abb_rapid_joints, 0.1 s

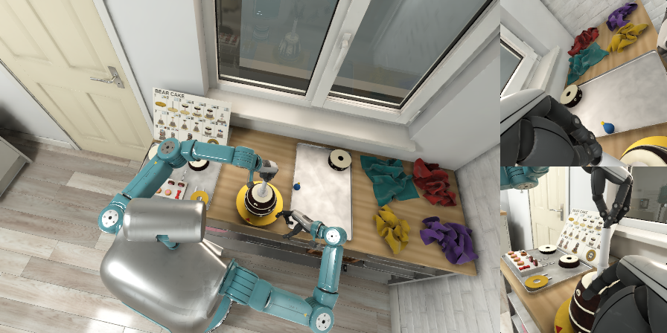R joints 14 66 13 111 123 -84 -8, 364 -292 224, -38 54 -75, 72 69 13, 48, tips 15 4 125, 15 90 125, 6 44 74. L joints 110 -4 -75 77 74 -77 38, 494 -154 304, 0 0 -100, -71 71 0, 0, tips 15 -50 121, 23 -48 124, 6 -49 123. Torso joints 259. Base. Camera -2 -239 1263, 47 15 -87, 42 -90 7
T_ROB_R: MoveAbsJ [14.0,65.6,13.2,111.2,123.5,-84.2,-7.6], vmax, fine, tool0;
T_ROB_R: g_MoveTo 47.7;
T_ROB_R: Set_thumb [14.9,4.1,124.9];
T_ROB_R: Set_index [15.4,90.1,125.0];
T_ROB_R: Set_middle [6.3,43.5,74.4];
T_ROB_L: MoveAbsJ [109.7,-4.0,-74.6,77.2,74.2,-76.9,37.9], vmax, fine, tool0;
T_ROB_L: g_MoveTo 0.0;
T_ROB_L: Set_thumb [14.9,-49.9,121.4];
T_ROB_L: Set_index [23.5,-47.5,124.3];
T_ROB_L: Set_middle [5.6,-48.9,123.4];
Set_torso [259.1];
Set_base [0.0,0.0,0.0];

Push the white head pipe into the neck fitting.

T_ROB_R: MoveAbsJ [14.1,65.7,13.1,111.1,123.5,-84.2,-7.6], vmax, fine, tool0;
T_ROB_R: g_MoveTo 47.9;
T_ROB_R: Set_index [14.7,89.4,125.1];
T_ROB_R: Set_middle [6.3,43.6,73.8];
T_ROB_L: MoveAbsJ [110.8,-3.4,-77.1,77.7,75.7,-74.7,38.6], vmax, fine, tool0;
T_ROB_L: Set_thumb [23.9,-92.6,86.5];
T_ROB_L: Set_index [14.8,-22.7,108.5];
T_ROB_L: Set_middle [3.1,-25.8,106.7];
Set_base [-0.1,0.2,0.0];
